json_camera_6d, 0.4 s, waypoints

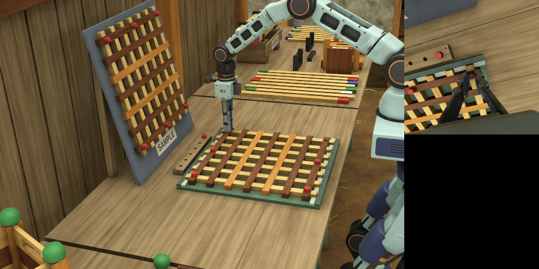R 98 -36 2012, 6 90 42, 35 -41 84, 16. Base. Camera 873, -6 -91 -42
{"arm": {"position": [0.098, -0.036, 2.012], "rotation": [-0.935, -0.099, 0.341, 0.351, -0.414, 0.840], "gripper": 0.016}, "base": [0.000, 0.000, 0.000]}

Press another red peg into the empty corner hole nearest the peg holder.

{"arm": {"position": [0.098, -0.039, 2.010], "rotation": [-0.935, -0.094, 0.342, 0.349, -0.417, 0.839], "gripper": 0.008}, "base": [0.000, 0.000, 0.000]}
